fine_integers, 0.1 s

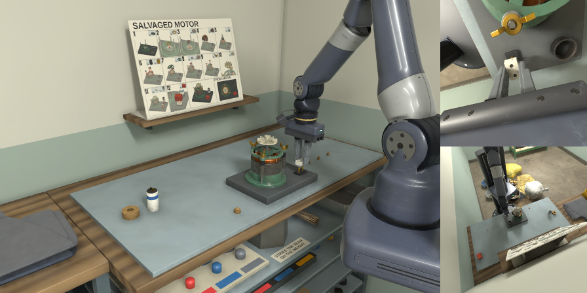R 361 -173 83, 1 1 -100, 95 -32 0, 19. Base. Camera 60 850 514, 47 -81 -35, -87 -50 0
36079,-17280,8347,-25537,-18265,-132,1929,0,0,0

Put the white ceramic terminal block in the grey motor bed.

36056,-17331,7479,-25608,-18178,-80,0,5,13,4
